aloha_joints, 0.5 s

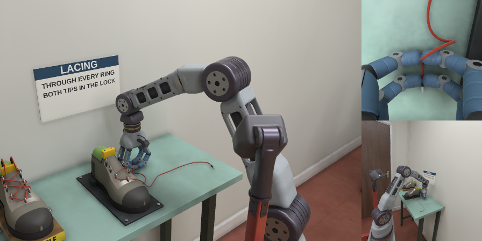R joints -23 24 95 0 63 -75, 824 214 3, -3 -1 -100, -14 99 -1, 0, tips 19 -8 131, 18 7 131, -18 8 130, -18 -8 131. Torso joints 174. Base. Camera -189 696 697, 76 -51 -41, -55 -84 2
[-0.400, 0.425, 1.660, 0.000, 1.092, -1.312, 0.00, 0.019, -0.008, 0.131, 0.018, 0.007, 0.131, -0.018, 0.008, 0.130, -0.018, -0.008, 0.131, 0.174, 0.000, 0.000, 0.000]

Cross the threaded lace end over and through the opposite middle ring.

[-0.400, 0.410, 1.634, 0.000, 1.135, -1.312, 0.00, 0.019, -0.001, 0.127, 0.018, -0.003, 0.125, -0.018, 0.000, 0.126, -0.018, 0.001, 0.125, 0.174, 0.000, 0.000, 0.000]
